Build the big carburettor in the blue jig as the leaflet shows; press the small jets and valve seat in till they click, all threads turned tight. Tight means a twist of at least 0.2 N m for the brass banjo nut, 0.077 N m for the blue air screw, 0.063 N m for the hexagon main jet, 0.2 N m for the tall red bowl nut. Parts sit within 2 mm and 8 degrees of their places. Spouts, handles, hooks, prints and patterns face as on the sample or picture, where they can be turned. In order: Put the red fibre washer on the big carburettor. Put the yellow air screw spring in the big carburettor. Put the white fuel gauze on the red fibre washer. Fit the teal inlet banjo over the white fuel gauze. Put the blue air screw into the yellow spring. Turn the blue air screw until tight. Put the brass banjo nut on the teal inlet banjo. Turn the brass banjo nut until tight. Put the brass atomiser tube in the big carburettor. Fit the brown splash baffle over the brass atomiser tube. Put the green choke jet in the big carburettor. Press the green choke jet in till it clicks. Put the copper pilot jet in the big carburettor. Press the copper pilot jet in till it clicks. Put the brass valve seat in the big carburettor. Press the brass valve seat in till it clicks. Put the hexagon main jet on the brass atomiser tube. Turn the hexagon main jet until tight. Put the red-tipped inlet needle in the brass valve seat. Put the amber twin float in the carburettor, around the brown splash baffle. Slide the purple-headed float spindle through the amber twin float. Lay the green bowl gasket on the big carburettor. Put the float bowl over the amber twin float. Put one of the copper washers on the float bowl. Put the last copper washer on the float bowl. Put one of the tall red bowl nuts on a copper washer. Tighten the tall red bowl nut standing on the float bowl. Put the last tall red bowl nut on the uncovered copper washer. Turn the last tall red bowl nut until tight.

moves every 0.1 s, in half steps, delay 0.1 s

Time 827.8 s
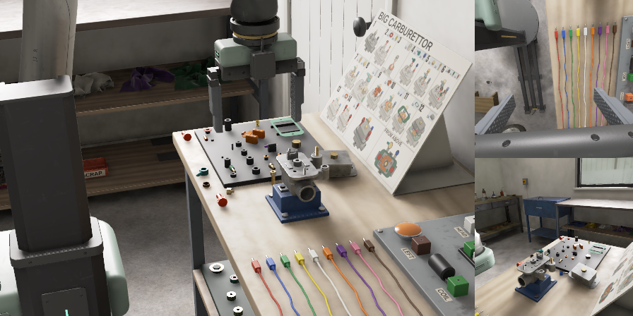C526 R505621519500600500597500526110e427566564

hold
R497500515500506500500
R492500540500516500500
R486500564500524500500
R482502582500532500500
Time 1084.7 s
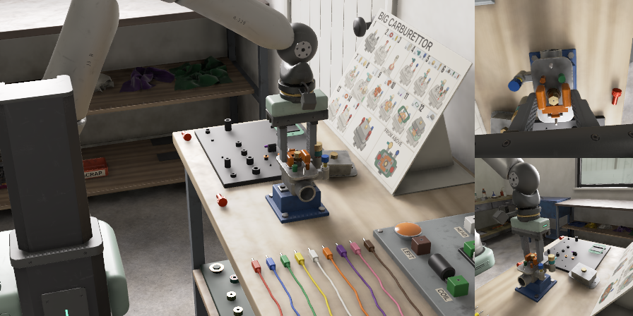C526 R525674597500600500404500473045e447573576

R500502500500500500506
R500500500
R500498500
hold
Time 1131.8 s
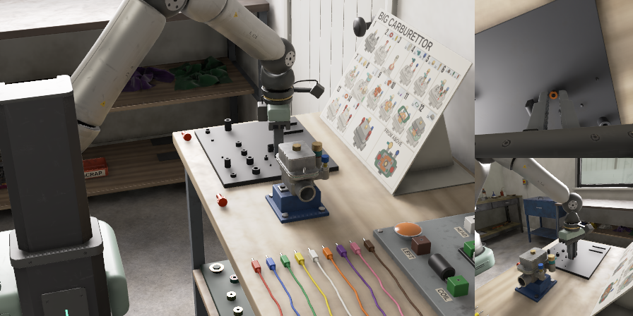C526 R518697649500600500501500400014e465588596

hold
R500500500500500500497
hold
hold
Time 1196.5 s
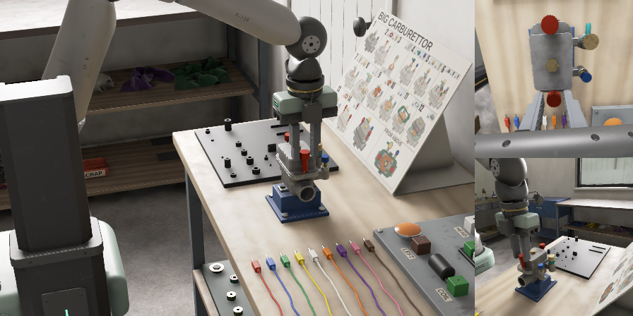C526 R528668586500600500592500539027e447573570

R500500500500400500500
R500500500500400500500
R500500500500398500500
R500500500500406500500
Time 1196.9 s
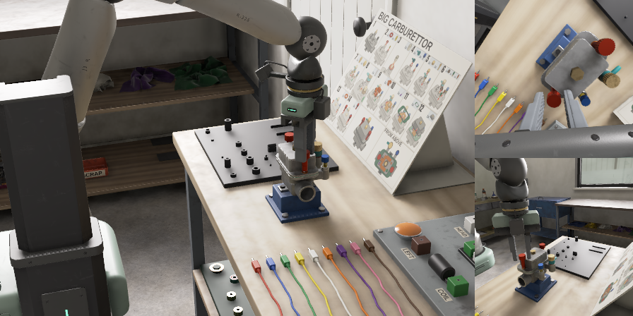C526 R528668586500600500539500592027e447573568

R500500500500442500500
hold
hold
hold
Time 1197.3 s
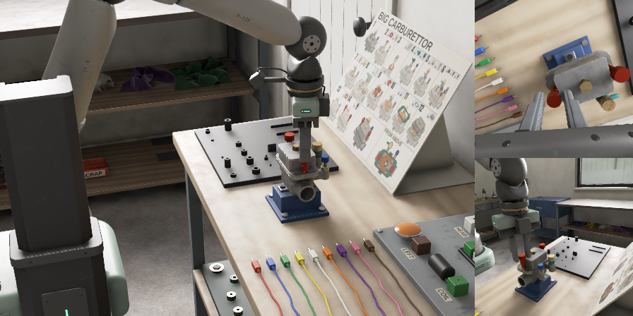C526 R528668586500600500504500600027e447573567

R500500500500502500491
R500500500500512500500
R500500500500550500491e501500497
R500500500500588500500
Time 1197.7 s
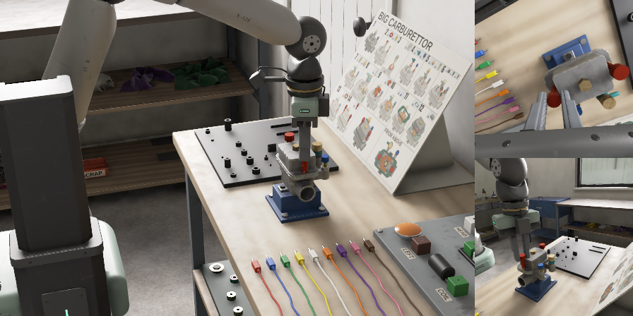C526 R528668586500600500513500599018e447573567

R500500500500604500492
R500500500500608500500
R500500500500608500500
R500500500500608500500
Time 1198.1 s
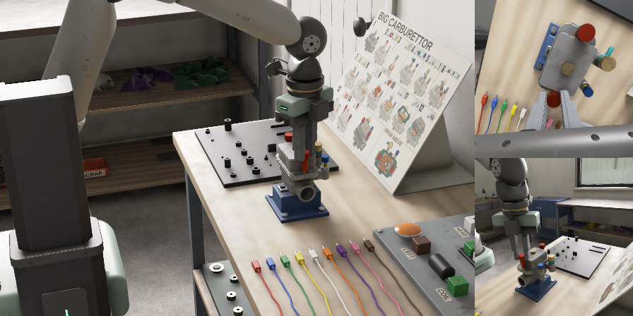C526 R528668586500600500579500561018e447573569

R500500500500610500500
R500500500500610500500
R500500500500608500500
R500502500500608500500
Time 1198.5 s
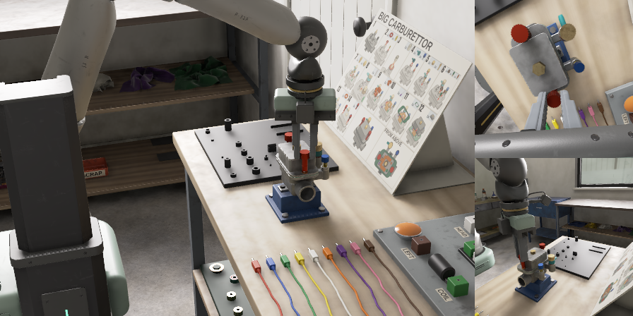C526 R528668586500600500598500483018e447572572

R500502500500608500500
R500502500500608500500e498500505
R500502500500608500500
R500502500500608500500
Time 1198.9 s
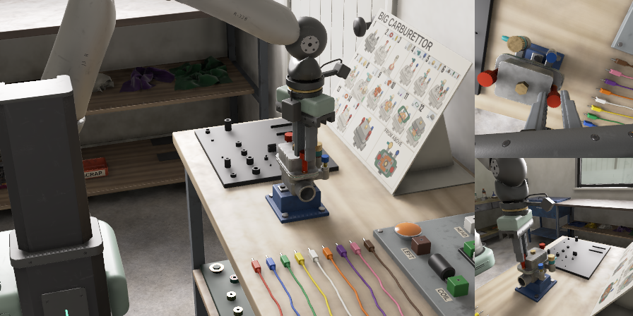C526 R528668586500600500554500416018e446572574

R500502500500608500500
R500502500500608500500
R500502500500610500500
R500502500500610500500
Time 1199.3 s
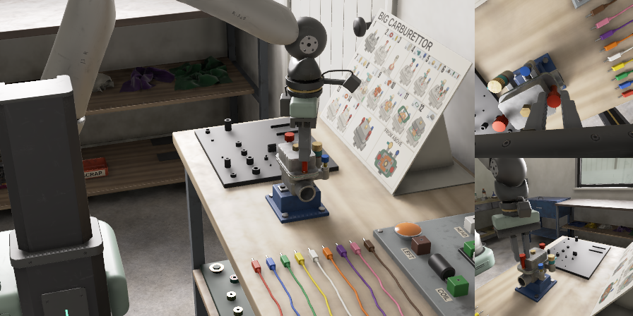C526 R528668586500600500476500403018e446573577

R500502500500608500500
R500502500500608500500e500500509
R500502500500608500500
R500502500500610500500
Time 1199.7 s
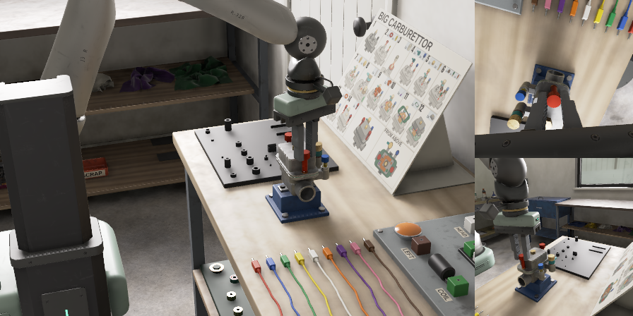C526 R528668586500600500412500452018e445573580

R500502500500608500500
R500502500500608500500
R500502500500608500500
R500502500500608500500
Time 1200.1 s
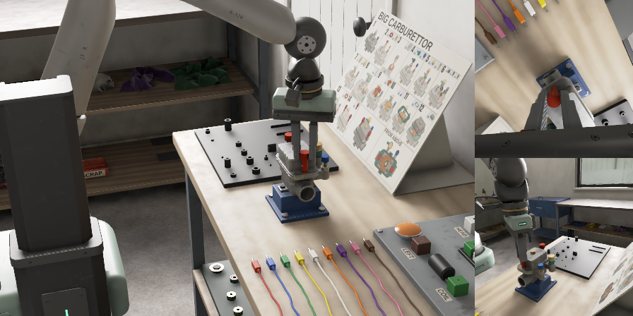C526 R528668586500600500405500532018e445573583

R500502500500608500500e499502512
R500502500500602500500
R500502500500564500500
R500502500500522500500
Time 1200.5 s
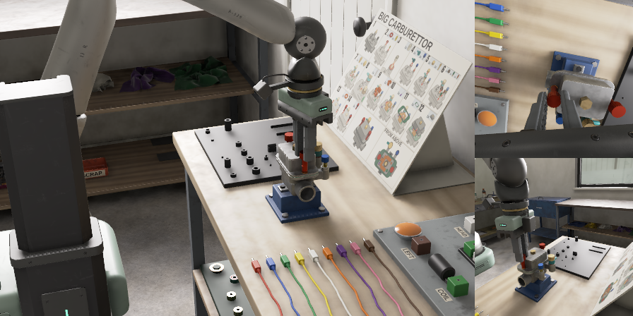C526 R528668586500600500453500588018e445574587

hold
hold
R500502500500494500510
R500502500500482500509
R500502500500446500500
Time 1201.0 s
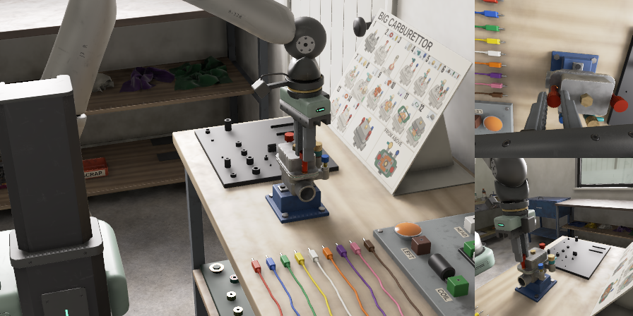C526 R528668586500600500456500590023e445574587

R500498500500410500500
R500498500500394500500
R500500500500390500500
R500500500500388500500
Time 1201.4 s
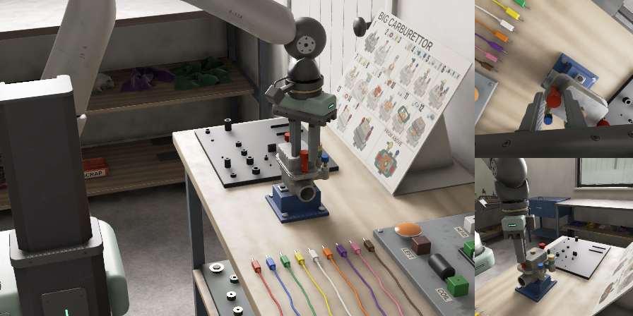C526 R528668586500600500414500551027e445573585

R500500500500390500500
R500500500500390500500
R500500500500390500500
R500500500500390500500e505500479
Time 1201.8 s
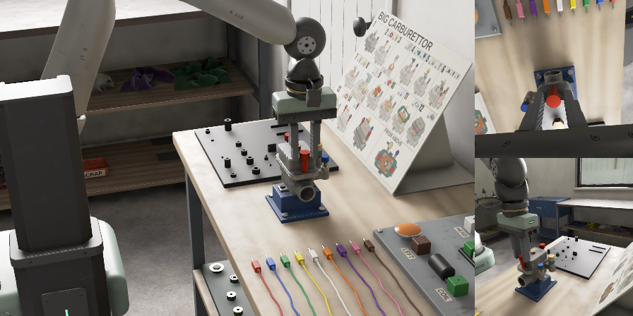C526 R528668586500600500405500470027e445573581

R500500500500390500500
R502500499500390500500
R501500502500390500500
R500500500498390501500
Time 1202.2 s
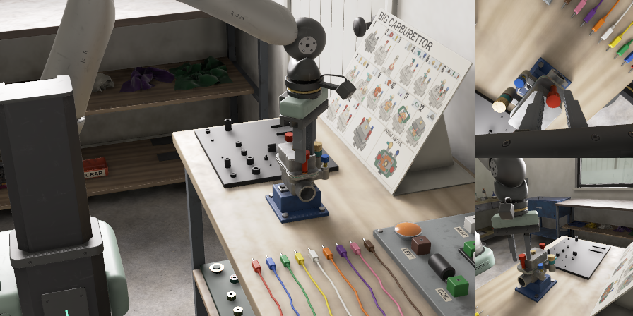C526 R528668586501600500459501409027e445573578

R499500498498390501500
R500500500500390500500
R500500500500390500500
R500500500500390500500
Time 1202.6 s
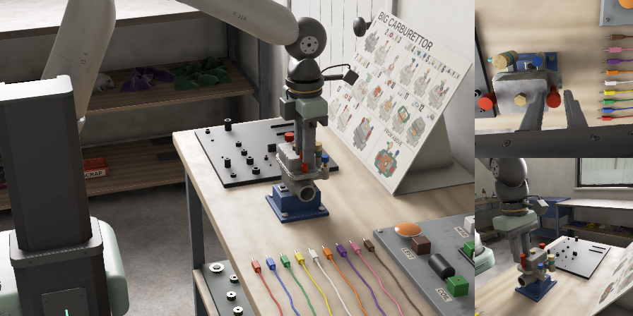C526 R528668586500600500540500408027e446572575

R500500500500390500500e504500482
R500500500500390500500
R500500500500390500500
R500500500500390500500
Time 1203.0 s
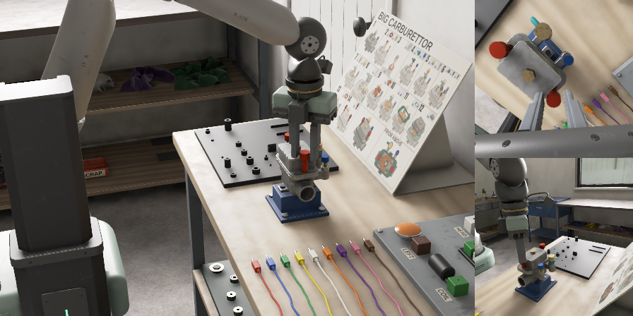C526 R528668586500600500595500468027e446572572

R499500498500390500500
R500500500500390500500
R501502502500390500500
R500500500500390500500
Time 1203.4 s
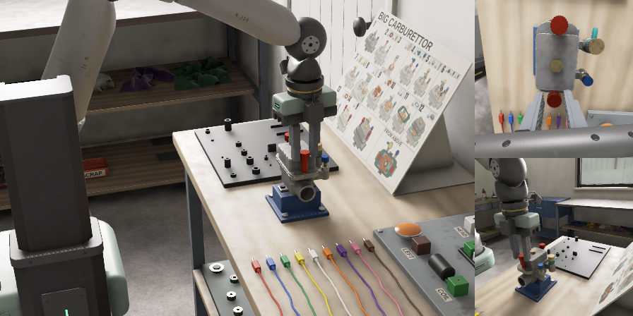C526 R528668586500600500587500549027e447572570

R500500500500390500500e503500480
R500500500500390500500
R499500498500398500500
R500500500500436500500
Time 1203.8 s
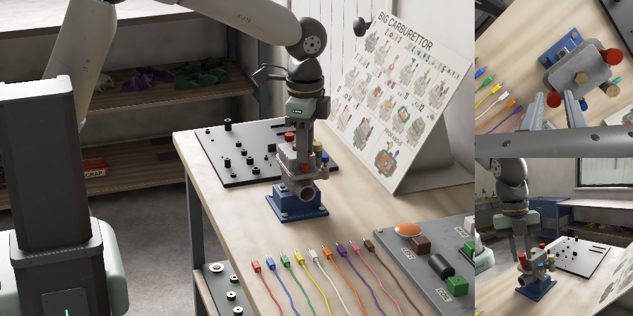C526 R528668586500600500522500598027e448573566

R500500500500478500500
hold
hold
R500500500500504500491
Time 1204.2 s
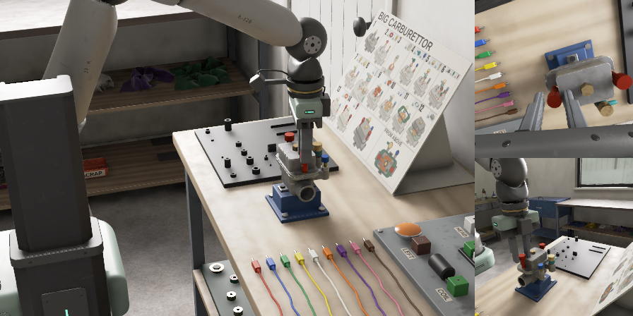C526 R528668586500600500493500600027e448573565

R500500500500514500500
R500500500500552500491
R500500500500590500500
R500500500500606500492
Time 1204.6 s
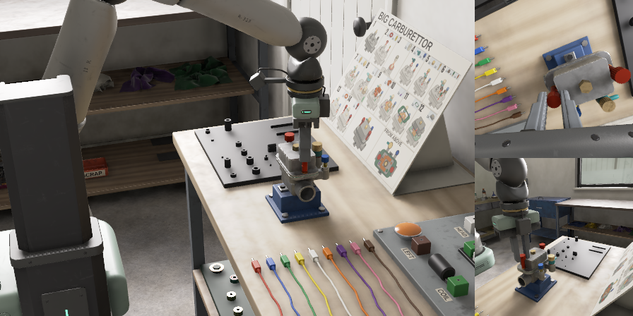C526 R528668586500600500512500599018e448573566

R500500500500610500500
R500500500500610500500
R500500500500610500500
R500500500500610500500e497500506
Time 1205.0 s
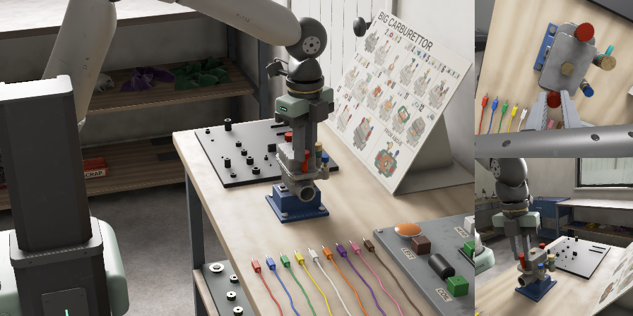C526 R528668586500600500581500559018e447572570

R500500500500610500500
R500500500500610500500
R500500500500610500500
R500500500500610500500
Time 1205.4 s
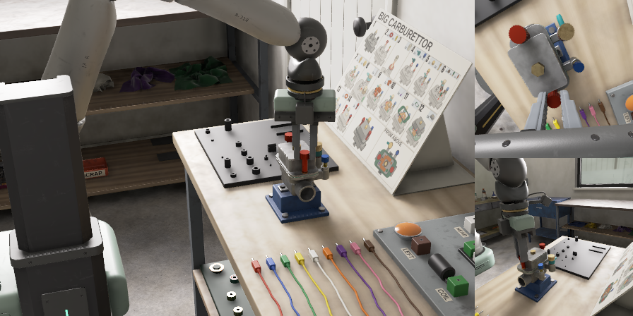C526 R528668586500600500598500480018e447572572

R500498500500610500500
R500498500500610500500
R500498500500610500500
R500498500500610500500e499500507
